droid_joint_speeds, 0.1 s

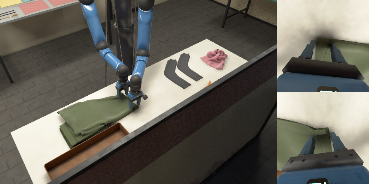R joints -44 24 72 -4 -95 -7, 453 119 32, 5 -4 -100, -76 64 -6, 57. L joints 3 15 85 3 -97 -132, 537 226 32, 4 -4 -100, 77 -64 6, 56. Torso joints 715. Base. Camera 1640 483 1246, -71 -15 -69, -20 98 0

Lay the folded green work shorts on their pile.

[0.01, 0.01, -0.17, 0.00, 0.16, 0.00, 0.40, 0.00, 0.00, -0.16, 0.00, 0.16, 0.00, 0.40, 0.000, 0.000, 0.000, 0.00]
